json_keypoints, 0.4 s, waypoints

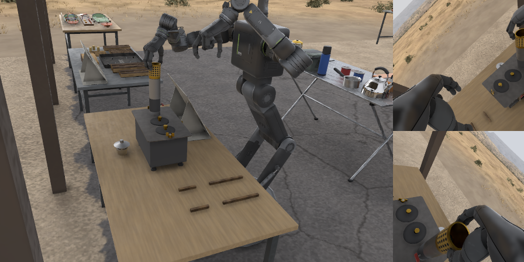R 558 -6 436, 4 3 -100, 87 48 5, 48, tips 14 15 124, 23 79 126, 6 78 125, -10 43 56, -22 42 51. L 447 341 571, -1 -1 -100, -98 17 0, 71, tips 15 -4 125, 24 -89 126, 6 -90 126, -10 -40 66, -21 -40 59. Base. Camera 1004 1483 883, -37 -81 -45, -92 40 4
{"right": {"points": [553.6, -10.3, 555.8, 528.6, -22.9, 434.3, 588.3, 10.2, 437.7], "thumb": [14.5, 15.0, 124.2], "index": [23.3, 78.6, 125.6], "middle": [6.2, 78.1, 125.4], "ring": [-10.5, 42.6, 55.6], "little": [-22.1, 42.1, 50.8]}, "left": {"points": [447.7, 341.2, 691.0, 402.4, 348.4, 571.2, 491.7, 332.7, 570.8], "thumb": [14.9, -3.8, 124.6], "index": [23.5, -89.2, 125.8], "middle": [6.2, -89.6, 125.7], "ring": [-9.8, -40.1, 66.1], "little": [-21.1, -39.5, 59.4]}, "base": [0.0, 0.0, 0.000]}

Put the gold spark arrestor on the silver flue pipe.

{"right": {"points": [553.8, -10.1, 554.7, 526.7, -24.0, 433.0, 590.7, 11.5, 436.8], "thumb": [14.6, 12.4, 124.2], "index": [23.5, 81.4, 125.6], "middle": [6.2, 80.9, 125.8], "ring": [-10.7, 42.9, 55.3], "little": [-21.6, 41.6, 51.2]}, "left": {"points": [448.1, 341.1, 690.7, 402.7, 348.5, 570.9, 492.4, 332.7, 570.6], "thumb": [14.9, -3.9, 124.7], "index": [23.5, -89.4, 125.8], "middle": [6.2, -89.8, 125.7], "ring": [-9.9, -40.1, 65.7], "little": [-20.9, -39.5, 59.5]}, "base": [0.2, 0.1, 0.000]}
